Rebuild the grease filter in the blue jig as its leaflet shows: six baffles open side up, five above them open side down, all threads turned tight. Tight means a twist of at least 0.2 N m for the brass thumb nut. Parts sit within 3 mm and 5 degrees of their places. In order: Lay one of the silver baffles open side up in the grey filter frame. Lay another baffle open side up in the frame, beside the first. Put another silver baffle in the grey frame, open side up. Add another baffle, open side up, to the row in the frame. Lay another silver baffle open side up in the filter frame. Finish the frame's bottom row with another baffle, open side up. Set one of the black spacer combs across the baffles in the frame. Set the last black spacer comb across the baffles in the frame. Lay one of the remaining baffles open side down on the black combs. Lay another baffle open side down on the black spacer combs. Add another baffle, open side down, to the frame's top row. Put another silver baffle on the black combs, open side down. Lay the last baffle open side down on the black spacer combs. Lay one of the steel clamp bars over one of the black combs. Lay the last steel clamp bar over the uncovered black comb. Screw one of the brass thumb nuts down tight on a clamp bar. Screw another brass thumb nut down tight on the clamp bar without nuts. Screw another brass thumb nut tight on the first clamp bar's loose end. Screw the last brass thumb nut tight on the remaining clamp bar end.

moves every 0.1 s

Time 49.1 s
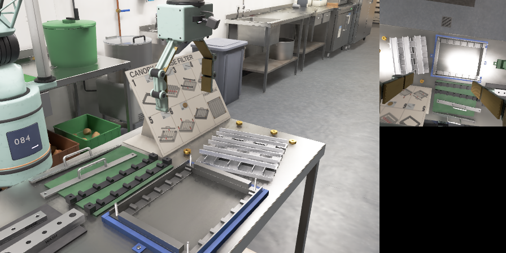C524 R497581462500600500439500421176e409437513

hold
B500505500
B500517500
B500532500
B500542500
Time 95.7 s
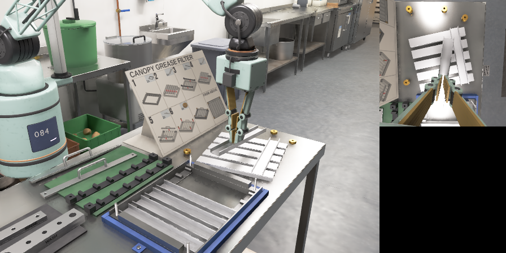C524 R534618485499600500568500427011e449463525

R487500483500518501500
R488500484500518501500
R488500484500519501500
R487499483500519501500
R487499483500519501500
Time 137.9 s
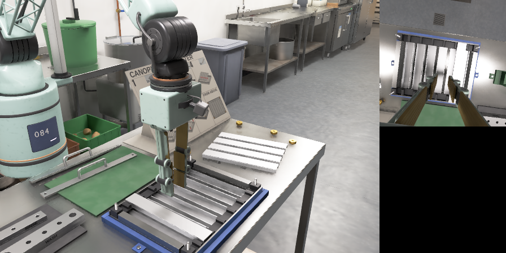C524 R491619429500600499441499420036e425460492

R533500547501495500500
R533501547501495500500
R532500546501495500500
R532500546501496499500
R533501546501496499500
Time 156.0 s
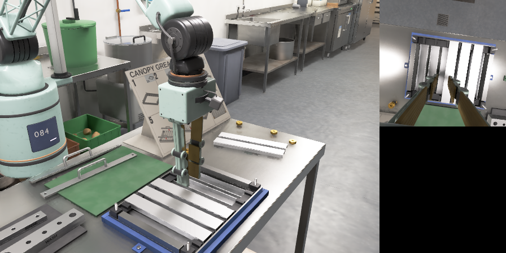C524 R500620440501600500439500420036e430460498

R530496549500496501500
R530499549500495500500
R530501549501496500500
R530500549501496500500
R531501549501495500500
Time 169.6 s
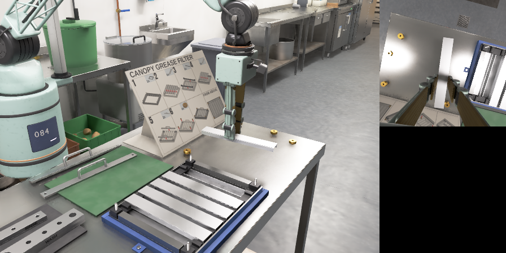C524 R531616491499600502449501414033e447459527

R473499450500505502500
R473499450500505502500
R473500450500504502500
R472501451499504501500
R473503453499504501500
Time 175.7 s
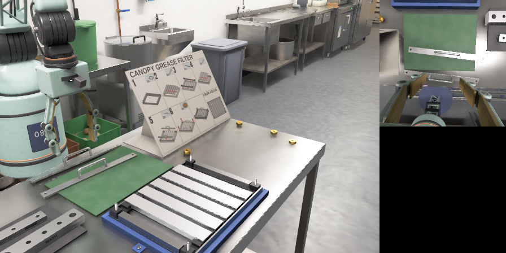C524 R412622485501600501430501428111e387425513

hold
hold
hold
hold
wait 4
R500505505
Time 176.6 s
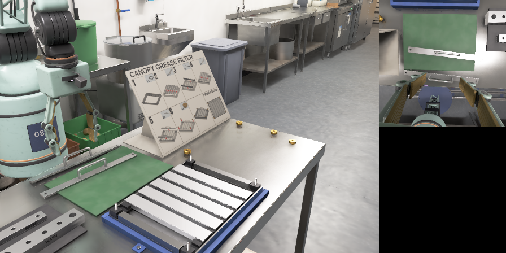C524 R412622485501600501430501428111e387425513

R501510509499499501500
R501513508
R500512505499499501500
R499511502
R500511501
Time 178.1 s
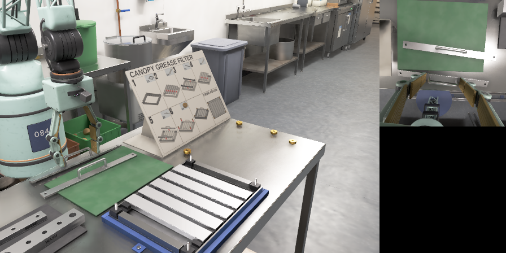C524 R412634488499600500431499427111e397433506

R500500500
hold
hold
hold
hold
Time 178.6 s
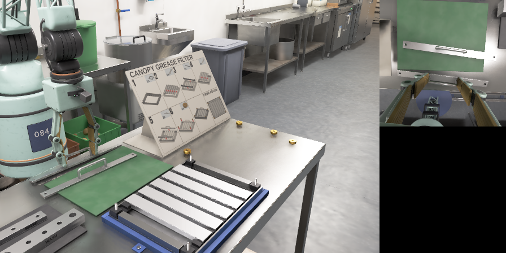C524 R412634488499600500431499427097e397433506

R500499500
R500498500499500500490
R500494500
R500488500
R500474500
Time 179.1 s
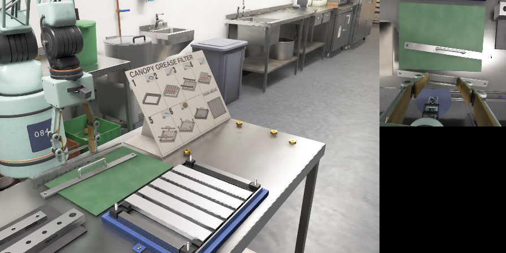C524 R412630488499600499431499427096e396431508

R502460499501499501500
R510454493
R522460485502499502500
R536477476503499503500
R545491470503499503500
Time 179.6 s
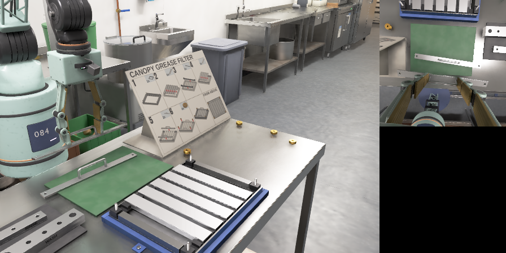C524 R422612481496600502433499426096e387422520

R549501467502499502500
R548501467502499501500
R548500467501499500500
R548501467501499501500
R549501468501499501500
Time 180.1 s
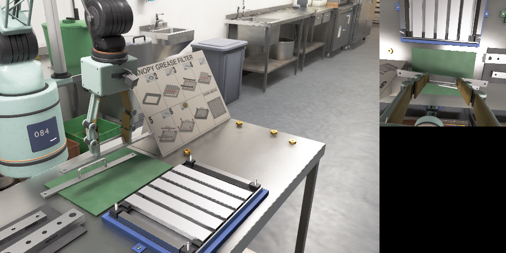C524 R447612464490599507434499425096e402434510

R549501468501499501500
R548501467501499501500
R548501467501499501500
R548501468501498500500
R548501468501498500500
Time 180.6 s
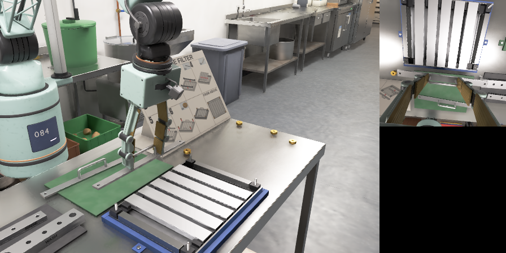C524 R472612447485598512436500423096e418450499

R548502468501499501500
R548502467501499501500
R548502467501499501500
R547501467501499501500
R546502468501499501500
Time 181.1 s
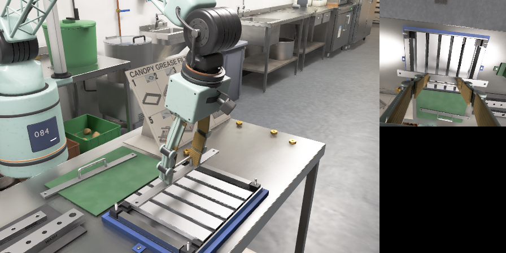C524 R497612430480597516438500422096e434473488

R544502470501499501500
R540502473500499500500
R536503475500499500500
R533503477
R530510479
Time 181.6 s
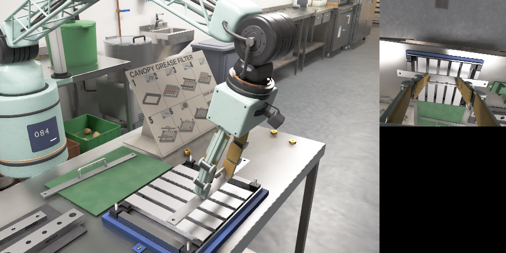C524 R516613417478596517439500421096e447502479

R526517483
R517521488
R508518494
R502510498
hold
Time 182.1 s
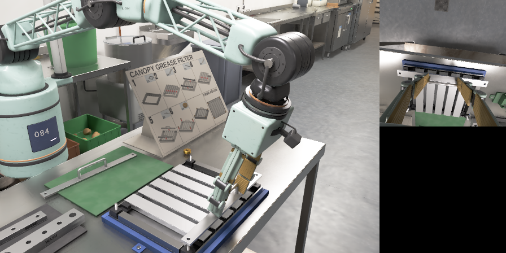C524 R522620413479596517439500421096e452521475

R499499500500500500500
hold
hold
hold
hold
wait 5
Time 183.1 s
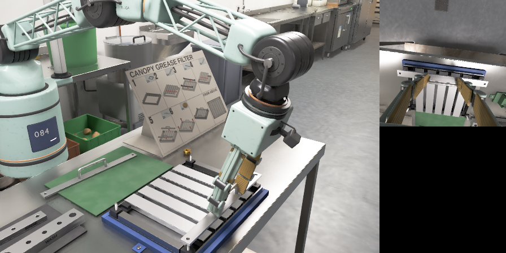C524 R522620413478596517439500421096e452521475

R501502500
R501505500499500500500
R500508500
R500508500
R500509499
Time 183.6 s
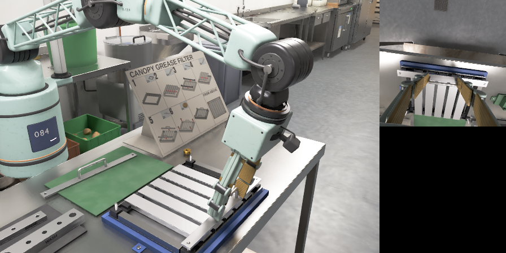C524 R522624413478596516439500421096e452521476

R500509500
R500506500
R500502500
hold
hold
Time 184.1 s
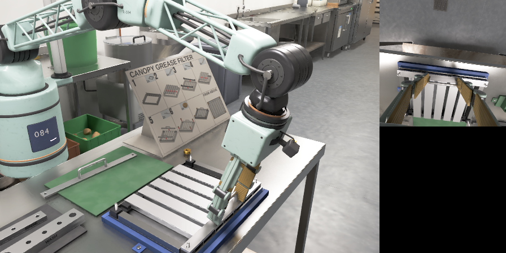C524 R522626413478596516439499421096e453522475

R500501501501500500515
R500501500
hold
R500500500500500500500
hold
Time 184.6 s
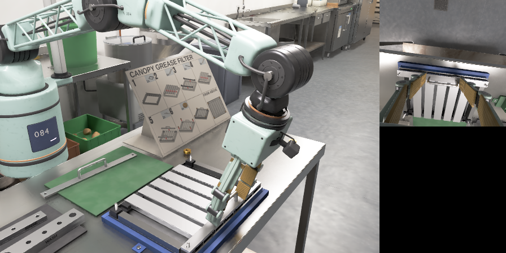C524 R522626413478596516439499421112e453523475

R498491501
R496478502
R489471507
R479476512
R472482517
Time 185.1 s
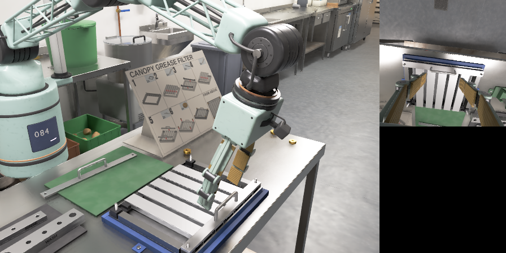C524 R516616417478596516439499421112e449509478

R468488519499500499500
R466494521498501498500
R462497523498501497500
R459498524498502497500
R455498526498502497500
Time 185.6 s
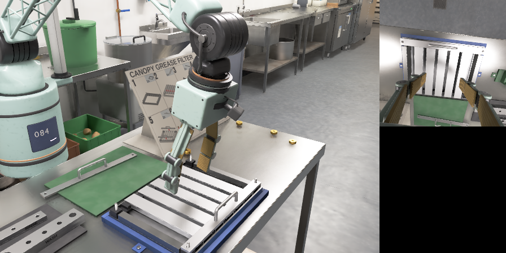C524 R496615428483598512437499422112e436477486

R453498527498502497500
R452497528498501497500
R452498528498501498500
R452498528498502498500
R453499527498502498500
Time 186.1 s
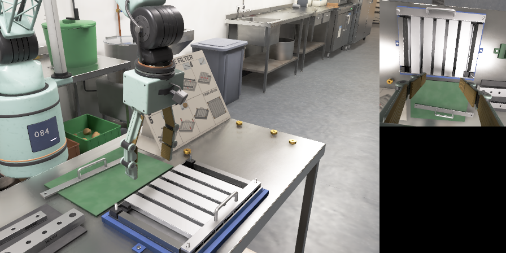C524 R471614443491599507435499424112e419452497

R452498528498502498500
R452499528499502498500
R452499528499502498500
R452499527498501498500
R453500528498501498500
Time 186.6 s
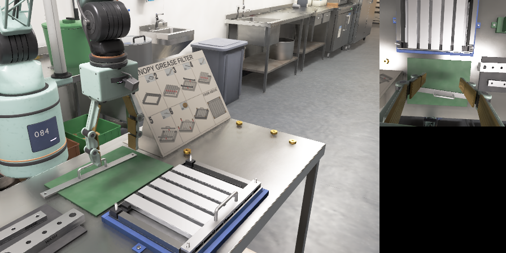C524 R446614458498600502433500426112e402436506

R453501528499502498500
R456505526499502499500
R465513520500501500500
R476519514
R488520507
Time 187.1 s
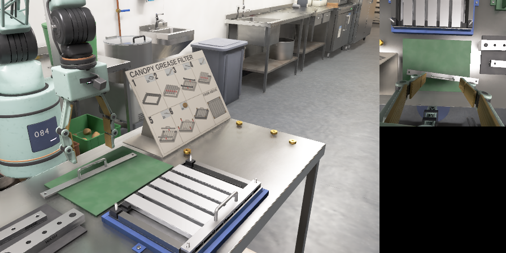C524 R428620469501600500431500427112e393429510

R495514503
R500507500
hold
R500499500500500500500
hold
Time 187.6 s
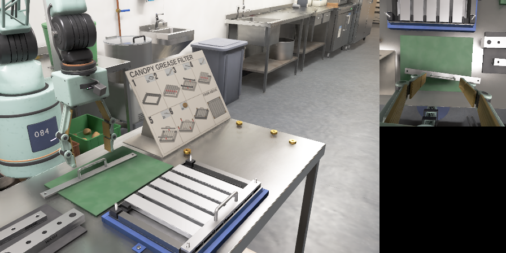C524 R428623469500600500431500427112e395431508

hold
hold
R501510500
R501519500
R501523499
R500518499
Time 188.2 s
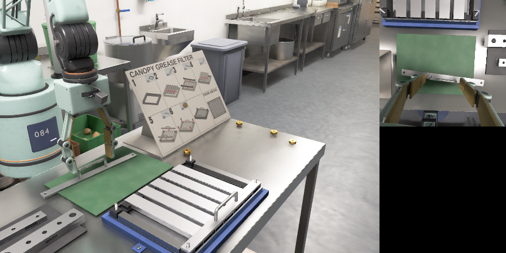C524 R428629469500600501431500427112e398435503

R499513500
R500510500
R500505500
hold
hold
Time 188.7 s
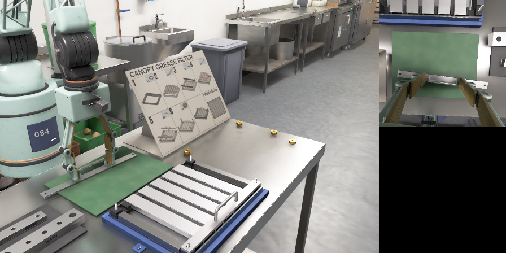C524 R428633469500600500431500427112e401438501

hold
R500500500500500500478
hold
hold
hold
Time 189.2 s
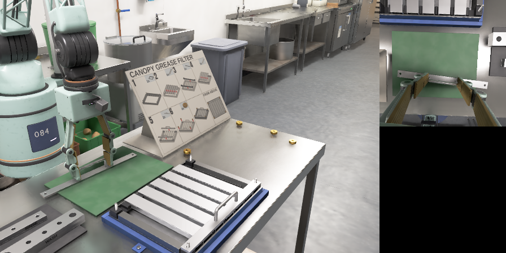C524 R428633469500600500431500427097e400438501

hold
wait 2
R500499500500500500490
hold
R500498501
R500493500
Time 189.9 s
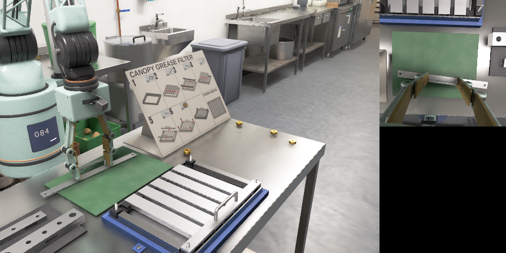C524 R428633469500600500431500427096e400438501

R500484500
R501471500500499500500
R503456499500498500500
R514455494
R531467486500498501500
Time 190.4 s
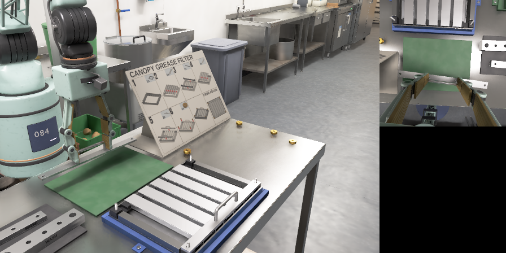C524 R430616468501600499433500426096e392428511

R546485479501497501500
R552495477501497501500
R554500476500497499500
R554501476499497497500
R553501476498497497500
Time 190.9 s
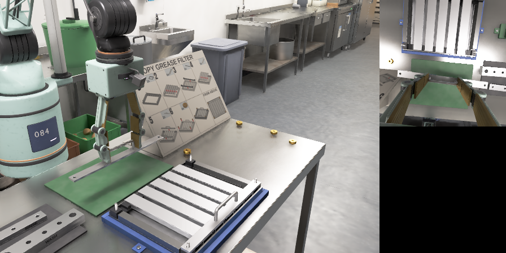C524 R455612457498600502436500423096e404436508

R553501477
R549506479499498498500
R539513483499498498500
R525518489
R512517495
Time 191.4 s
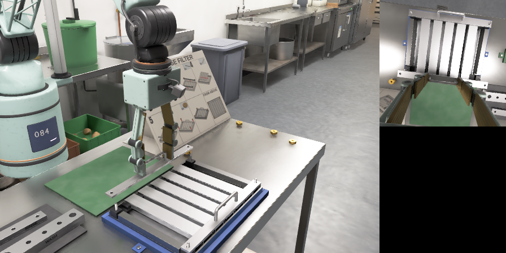C524 R477617447498600502439500421096e418448502

R503512499
R500506500
hold
hold
hold
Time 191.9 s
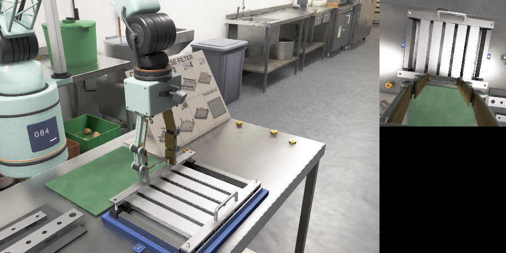C524 R478620447500600500439500421096e418449501

hold
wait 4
R500502500
R500505499
R500507499
R500507500
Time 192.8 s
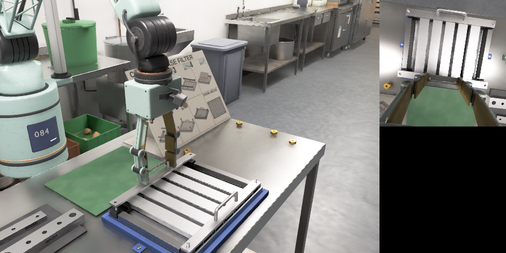C524 R478622446500600500439500421096e419451500

R500508500
R500509500
hold
hold
R500500500
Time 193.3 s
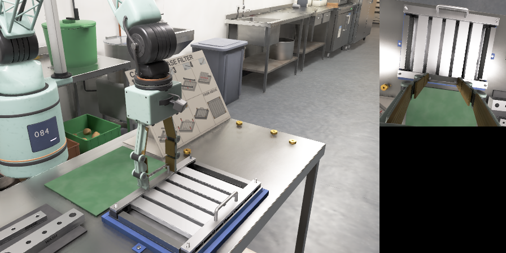C524 R478625446500600500439500421096e420452499

hold
hold
hold
R500500500500500500515
hold
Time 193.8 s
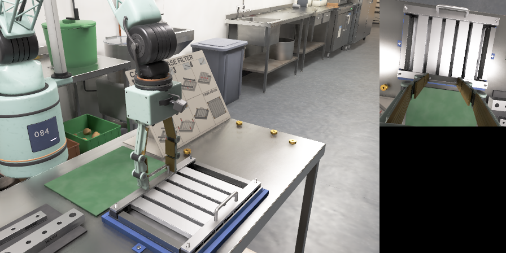C524 R478625446500600500439500421097e421452499

hold
hold
R500496500
R500488500
R500481500
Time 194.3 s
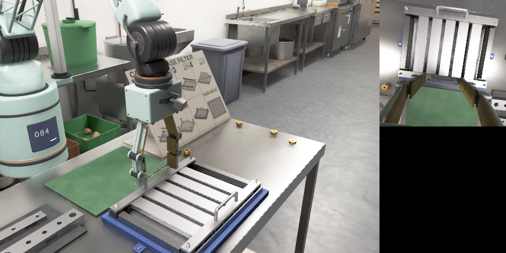C524 R478623446500600500439500421112e420451500

R500479500
R500483500
R500488500
R501494500
R500497500
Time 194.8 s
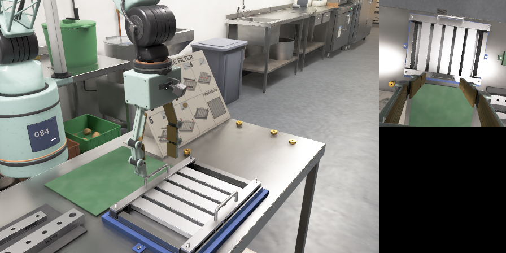C524 R478616446500600500439500421112e417447502

hold
hold
hold
R504497513500500500460
R509493527500499500460
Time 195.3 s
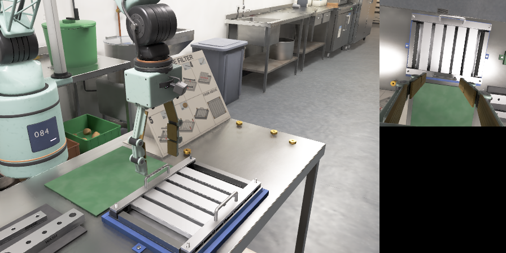C524 R479615449500600501439500421106e417447503

R515493545500497500460
R519497555500496500460
R521501561500494500460
R521499561500493500469
R521499561501493500500
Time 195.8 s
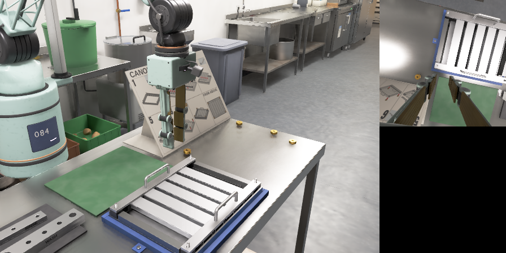C524 R489613478500600498447499415041e422441520

R520502561502493500500
R519509558502493500500
R517518551502493500500
R512529533502495500500
R506535516502496499500
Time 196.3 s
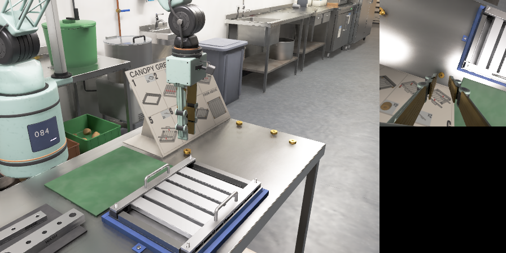C524 R497622503499600498456498410041e432443534

R501531504
R500520500
R500509499
hold
hold
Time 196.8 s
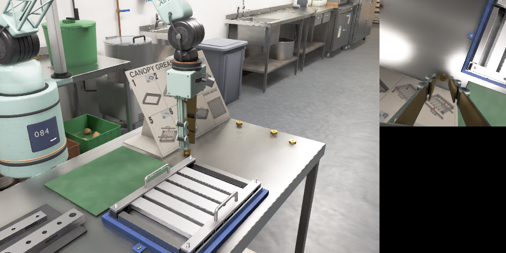C524 R498630503500600500458500409041e437448531

R500500500500500500500
hold
hold
R499508500
R499516499
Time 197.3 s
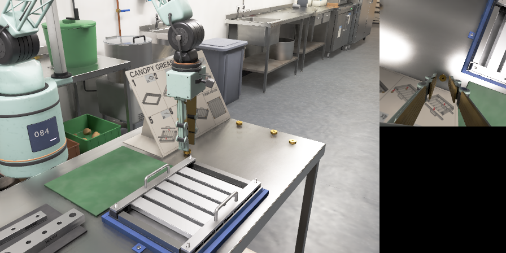C524 R497631503500600500458500409041e437448531

R500518499
R500512500
R500505500
R500502500
hold
hold
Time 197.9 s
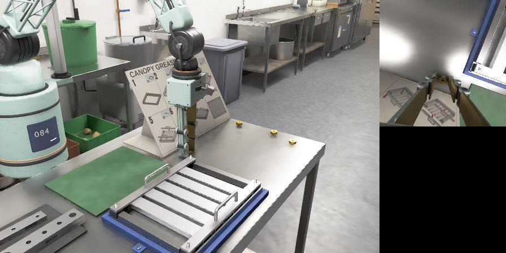C524 R497636503500600500458500409041e440452529

R500500500500500500476
hold
hold
hold
hold
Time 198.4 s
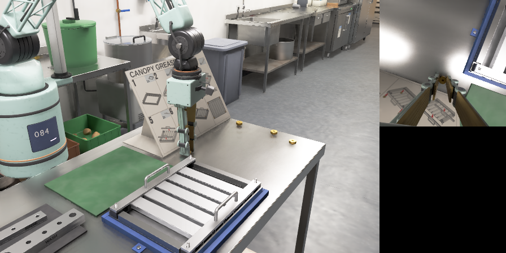C524 R497636503500600500458500409024e440452529

hold
R500498500
R500496500500500500490
R500485500500498500500
R500470500500494500500
R500455496500485500500
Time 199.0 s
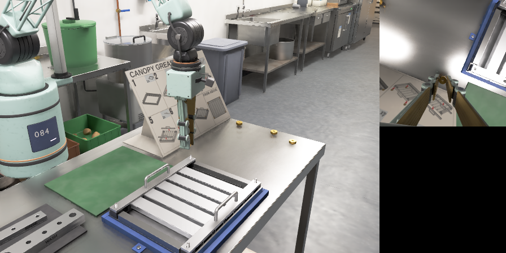C524 R497627503501600500463500407024e436448531

R500448489500475501500
R500457474501468501500
R501476457501466501500
R502495443501466501500
R501501438500466501500
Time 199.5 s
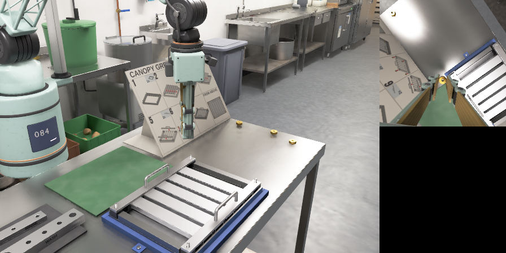C524 R498613484499600502520502402024e427442526

R500501437499466500500
R501501437498465499500
R501502438498465499500
R501501437497465499500
R500501437497466499500
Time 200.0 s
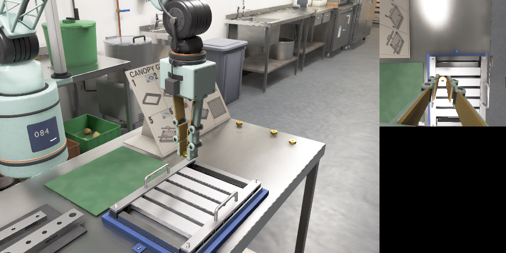C524 R498613452499600502574502433024e427451508

R501501436498465499500
R501501435498464499500
R501501434498464499500
R500501434498464499500
R501502434498464499500
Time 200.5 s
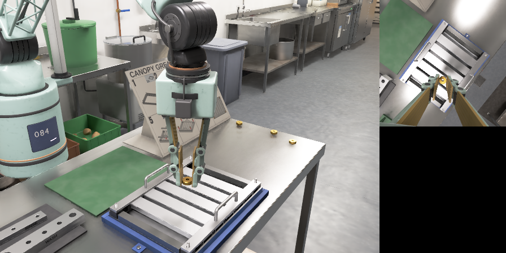C524 R498612418499600502600501492024e426465489

R501502434498464499500
R501502435498464499500
R501503438497466498500
R501511449497474498500
R500518462497483499500
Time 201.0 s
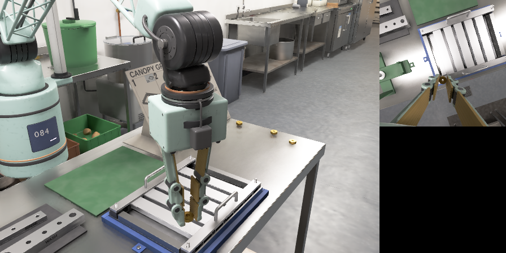C524 R498615389500600502589499547024e427485471

R501521478497492499500
R501517491
R500509498
R500504500499500500500
hold
